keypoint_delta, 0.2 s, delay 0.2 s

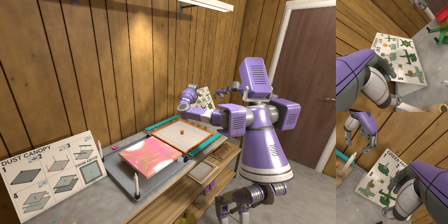R 466 508 1467, -9 95 30, -62 -29 73, 38, tips 15 20 124, 24 73 125, 6 73 125, -10 40 66. L 250 539 1486, -12 95 29, -50 20 -84, 37, tips 15 -21 124, 24 -73 125, 6 -73 125, -10 -40 66. Base. Camera 1644, 0 40 92, 100 -1 0

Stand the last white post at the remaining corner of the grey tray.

R399522497514500463505521447t500500500i500499500m500500500r500500500 L465504549525505445497516468t500500500i500501500r500500500
